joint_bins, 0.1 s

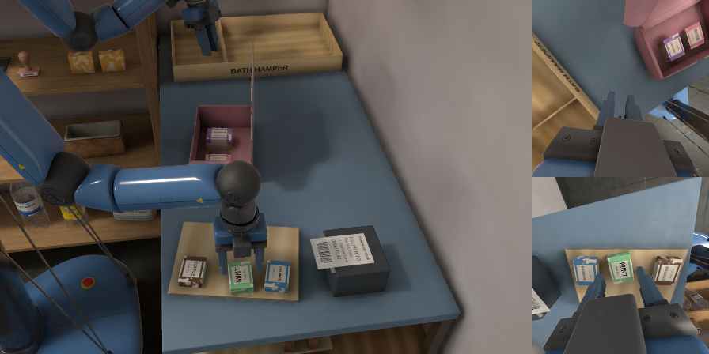R joints 23 19 85 0 -104 74, 511 -397 72, 0 0 -100, -99 13 0, 58. L joints 10 22 97 14 -112 -56, 573 251 174, 15 -21 -97, -79 -61 1, 22. Torso joints 804. Base. Camera 388 -1003 902, 19 69 -69, 97 -25 2

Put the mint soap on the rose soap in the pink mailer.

128 127 125 128 132 128 157 128 128 128 128 128 128 58 128 128 128 128
